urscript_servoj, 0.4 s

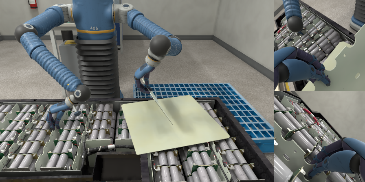R joints 97 8 -120 66 68 -103 144, 867 -107 601, 3 -26 -97, 11 -96 26, 1, tips 15 32 144, 23 48 142, 6 48 142, -10 46 138. L joints 79 38 -52 70 88 -105 -61, 851 368 810, -13 28 -95, 6 96 28, 0, tips 16 -35 144, 22 -49 142, 7 -46 142, -10 -44 137. Torso joints 220. Camera 1668 283 1254, -87 3 -49, 3 100 1
servoj([1.6915, 0.1472, -2.0884, 1.1586, 1.1936, -1.8047, 2.5194]) # right
rq_move(252) # right
set_thumb([0.015, 0.032, 0.144]) # right
set_index([0.023, 0.048, 0.142]) # right
set_middle([0.006, 0.048, 0.142]) # right
set_ring([-0.010, 0.046, 0.138]) # right
servoj([1.3757, 0.6643, -0.9001, 1.2165, 1.5347, -1.8365, -1.0643]) # left
rq_move(255) # left
set_thumb([0.016, -0.035, 0.144]) # left
set_index([0.022, -0.049, 0.142]) # left
set_middle([0.007, -0.046, 0.142]) # left
set_ring([-0.010, -0.044, 0.137]) # left
set_torso([0.220])

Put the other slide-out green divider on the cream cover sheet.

servoj([1.6934, 0.1493, -2.0878, 1.1611, 1.1939, -1.8040, 2.5201]) # right
rq_move(255) # right
set_thumb([0.017, 0.061, 0.139]) # right
set_index([0.020, 0.035, 0.135]) # right
set_middle([0.006, 0.041, 0.137]) # right
set_ring([-0.010, 0.040, 0.135]) # right
servoj([1.4340, 0.7182, -1.0349, 1.1403, 1.4041, -1.8695, -1.1222]) # left
set_thumb([0.017, -0.060, 0.140]) # left
set_index([0.020, -0.034, 0.135]) # left
set_middle([0.005, -0.038, 0.138]) # left
set_ring([-0.010, -0.041, 0.136]) # left
